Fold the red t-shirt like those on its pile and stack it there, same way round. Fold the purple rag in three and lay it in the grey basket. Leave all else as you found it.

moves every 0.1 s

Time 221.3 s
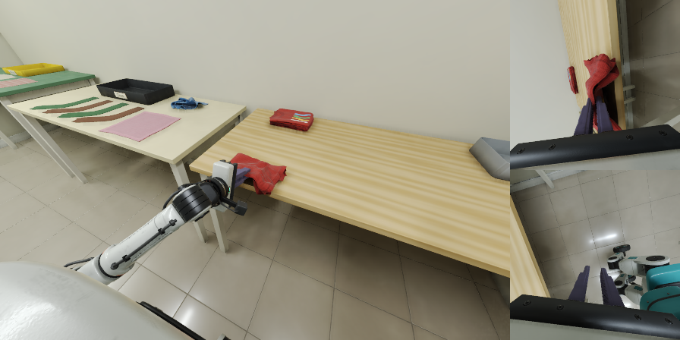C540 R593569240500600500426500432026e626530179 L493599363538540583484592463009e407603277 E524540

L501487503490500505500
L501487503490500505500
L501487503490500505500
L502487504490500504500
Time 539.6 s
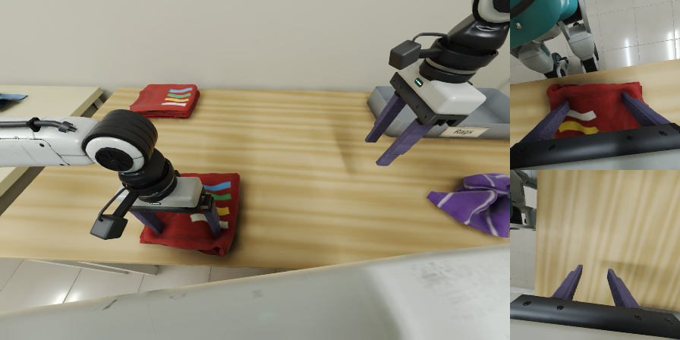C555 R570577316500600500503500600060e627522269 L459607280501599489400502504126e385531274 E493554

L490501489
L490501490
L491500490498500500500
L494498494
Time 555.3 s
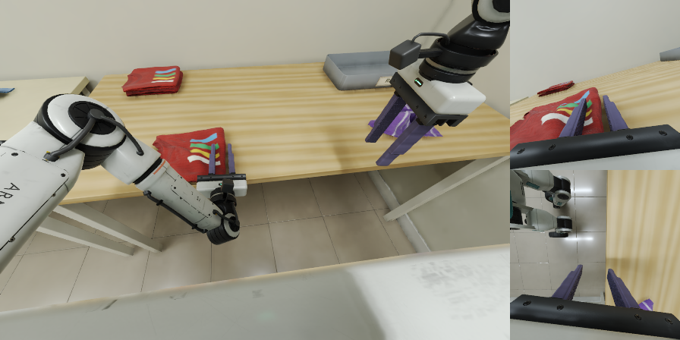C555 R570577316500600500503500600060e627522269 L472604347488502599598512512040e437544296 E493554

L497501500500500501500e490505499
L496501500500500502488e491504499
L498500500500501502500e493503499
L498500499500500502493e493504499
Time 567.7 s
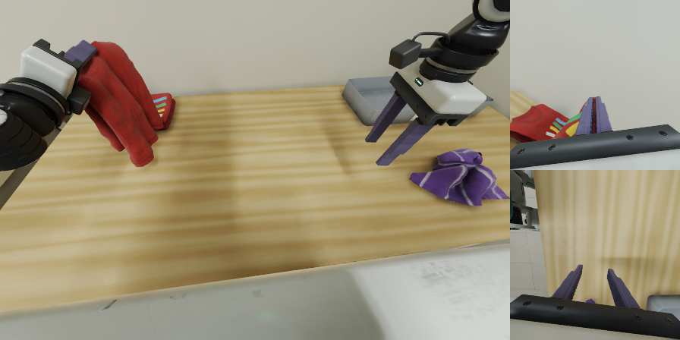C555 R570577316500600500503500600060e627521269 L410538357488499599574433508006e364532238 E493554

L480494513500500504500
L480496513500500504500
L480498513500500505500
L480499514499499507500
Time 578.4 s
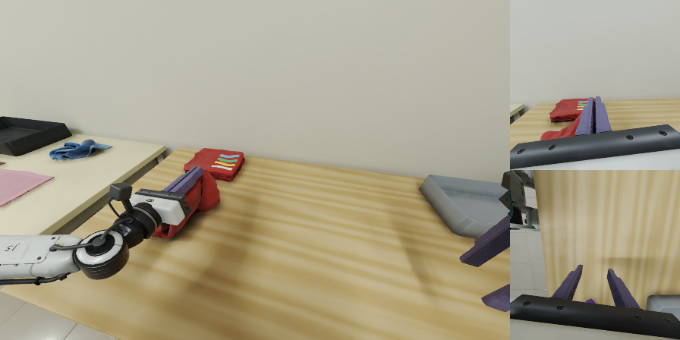C536 R596583282500600500539500592060e632529218 L458574351532505595594486469005e368546269 E514536

E464554
E456567
E463557
hold
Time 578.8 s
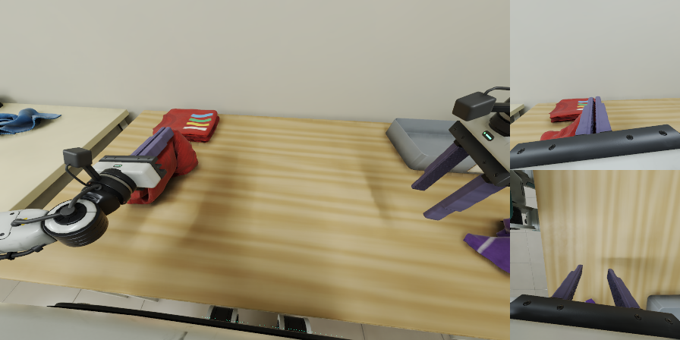C548 R587579297500600500526500597060e632524238 L442569347519505598597486482005e364541252 E506548

hold
hold
hold
hold
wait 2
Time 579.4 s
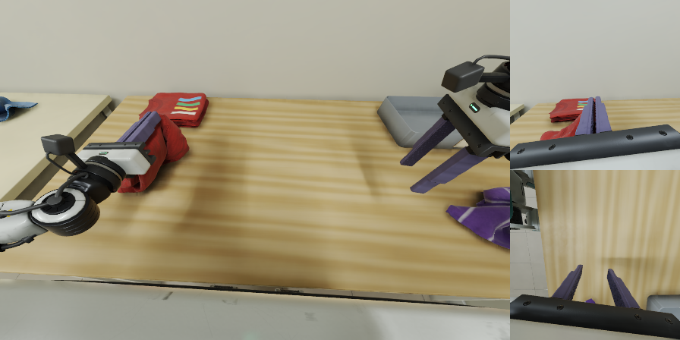C553 R583577303500600500520500598060e632522246 L435568344513505599598486487005e363540246 E503553

L511501499500501501500e502498513
L522501498e508502527
L526501498500501500500
L525503498
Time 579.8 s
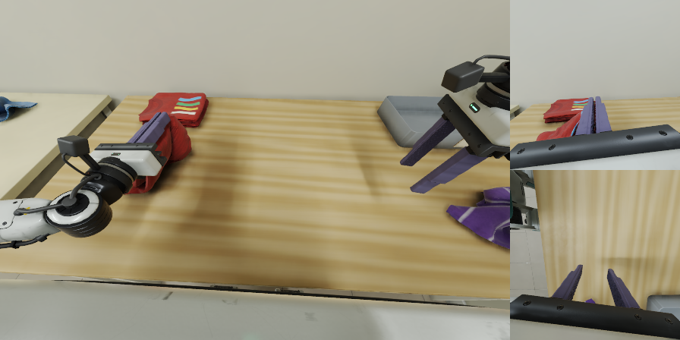C553 R583577303500600500520500598060e631522246 L443568344514505599598486486005e365540255 E503553

L525503498501501500500
L526502498501501500500
L526501497501501500500
L526501497
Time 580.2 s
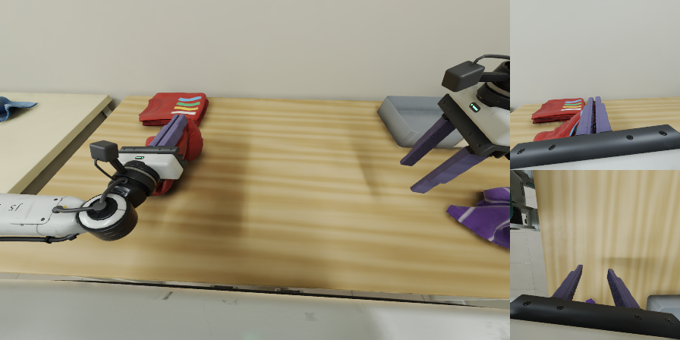C553 R583577303500600500520500598060e632522246 L454569343516503599598486485005e372545268 E503553

L526502497500501500500
L525502498500502500500
L525502498501502500500e520507523
L525502497e523508524
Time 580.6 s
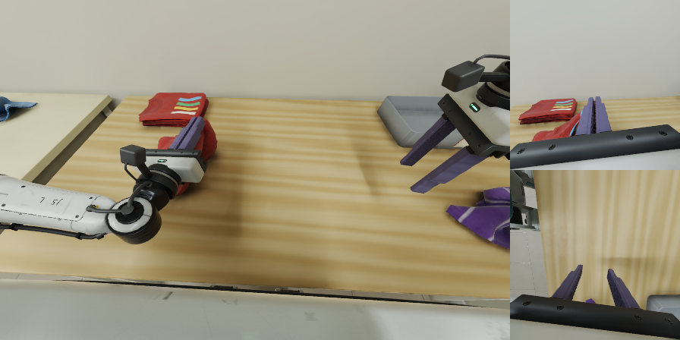C553 R583577303500600500520500598060e632522247 L465570341518503598598486483005e381549279 E503553

L526501497e524510523
L526502497500501500500e525511520
L525502497e524509518
L525502498501502500500e526508516
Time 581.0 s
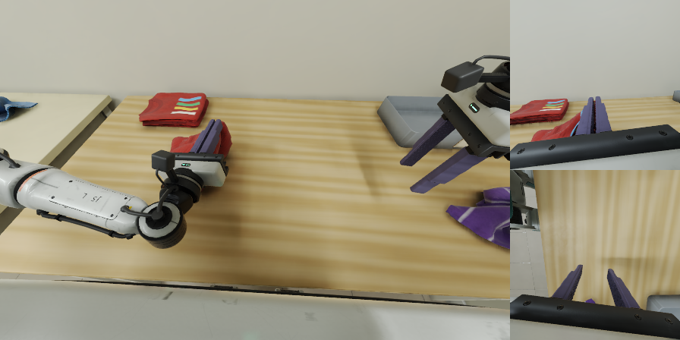C553 R583577303500600500520500598060e632522246 L477571340518502598597486482005e392554289 E503553

L525502498
L526502497
L526501497500501500500
L525502497501502500500
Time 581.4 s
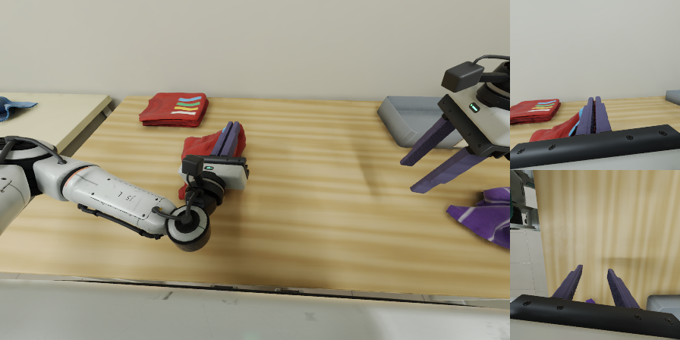C553 R583577303500600500520500598060e632522246 L487572339520501598597486481005e404558295 E503553

L525502498
L525502498
L526502497500501500500
L524501497501502500500
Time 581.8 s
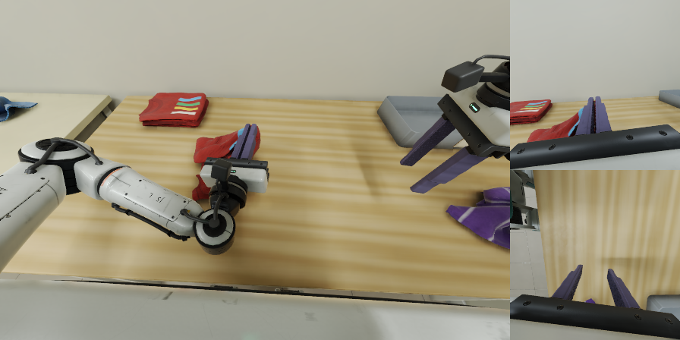C553 R583577303500600500520500598060e632522246 L499573338521500598597486479005e415562298 E503553

L514500498
hold
hold
L500500500
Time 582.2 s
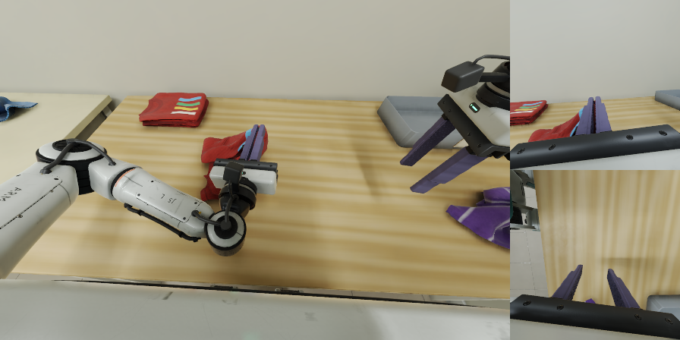C553 R583577303500600500520500598060e632522246 L503573337522500597596486478005e418563299 E503553

hold
hold
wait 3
L506505496499501502500e507499502
L512509493498502504500
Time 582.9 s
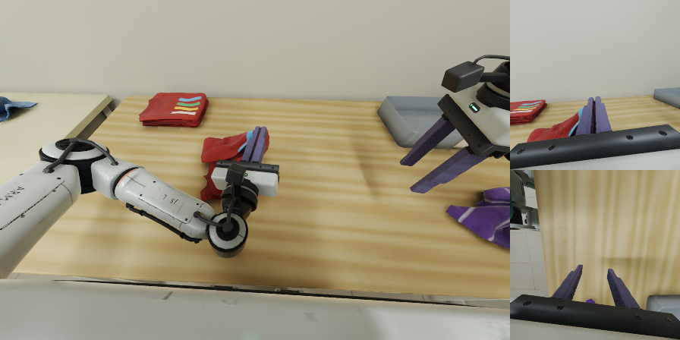C553 R583577303500600500520500598060e632522246 L505574336523501597597488477005e419563299 E503553

L514510492497503505500
L514510492497503505500
L514510492497503504500
L514511492497504504500
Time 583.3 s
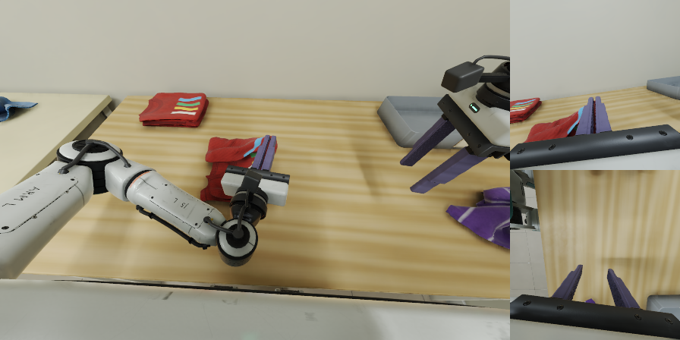C553 R583577303500600500520500598060e632522246 L511578333527507596596493473005e424564300 E503553

L513510493497504505500
L513510493497503505500
L513510494497503505500
L512510494498503504500
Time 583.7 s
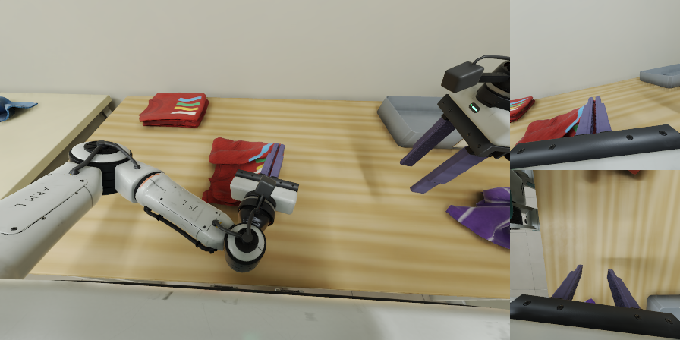C553 R583577303500600500520500598060e632522246 L516583330531513594595499469005e428565300 E503553

L512510494498503504500
L512511495498503504500
L512510495498503504500
L512510495499502504500
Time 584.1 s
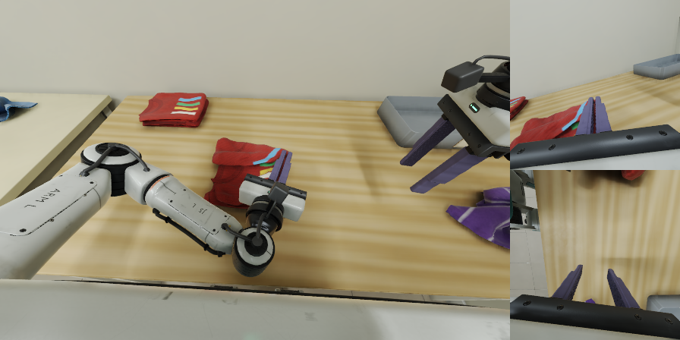C553 R583577303500600500520500598060e632522246 L521587328534517593594504465005e432566300 E503553

L512510495499502504500
L511510495498502504500
L511511495498503504500
L511511496498503504500
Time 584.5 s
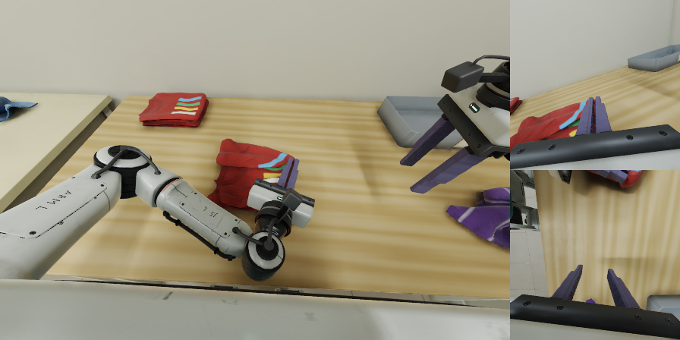C553 R583577303500600500520500598060e632522246 L526592325536521591592508462005e437568300 E503553

L511510496499502503500
L511510496499502503500
L510510496498502504500
L509510497498502504500
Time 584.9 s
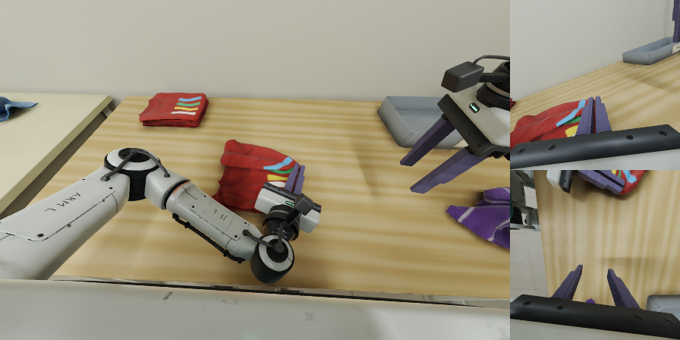C553 R583577303500600500520500598060e632522246 L531597324537525590591512459005e440569299 E503553

L506506498499502502500
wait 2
L500500500
hold
L500500500500500500524
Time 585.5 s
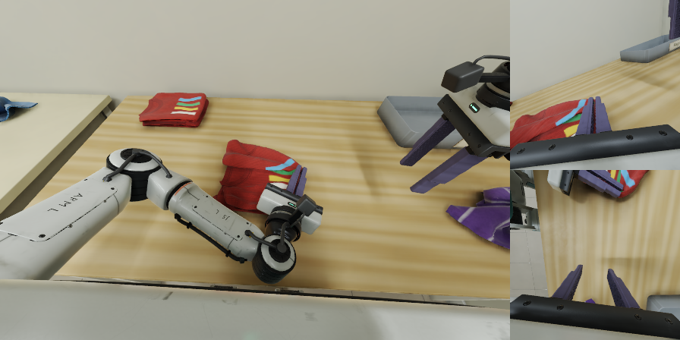C553 R583577303500600500520500598060e632522246 L532598323538526589590513458005e441569299 E503553

R496500499500503500500
R491500498500507500497
R489500498500508500500 L500493501498499500500
R489500499500508500500 L499484501496498500500e503489505
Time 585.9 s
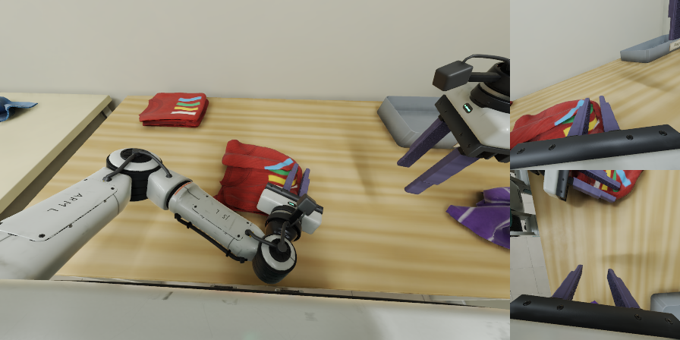C553 R580577302500600500528500596060e631522248 L532597324537527589590512459029e441569299 E503553

R489500499500509500500 L499480501495498500500e502487506
R489500498500509500496 L499481502494498500500e501491504
R488500498500509500500 L498484503494498500500
R488500499500509501500 L497486503494498500500
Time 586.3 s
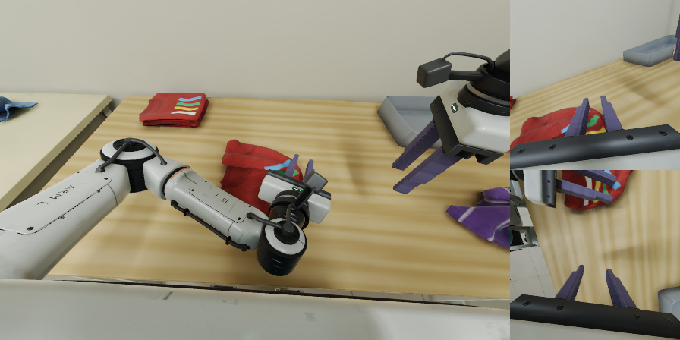C553 R575577301500600500541500591053e630520251 L531589324534535587591509460029e442564301 E503553

R489500499500508501500 L496490502493497501500
R489500498500508500497 L496494502490496502500
R489500498500509500500 L495496502489496502500
R489500498500509500500e496493505 L492497503489496502500
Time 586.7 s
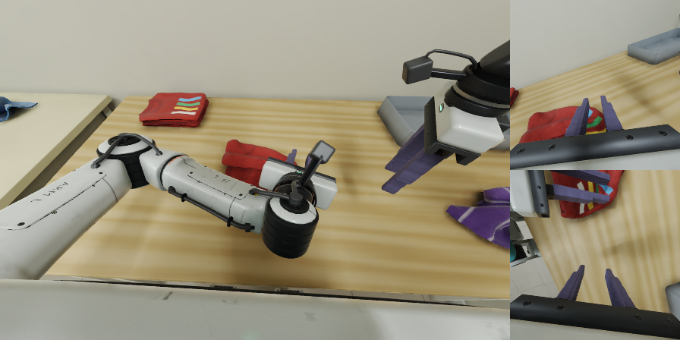C553 R570577301500600500553500585050e628519254 L529585325529547583593506464029e443562302 E503553

R489500498500508500500 L490497504488496501500
R488499499500508500496 L489497504488496501500
R488500498500509500500 L487497504489496502500
R489500498500509500500 L485497504489496502500
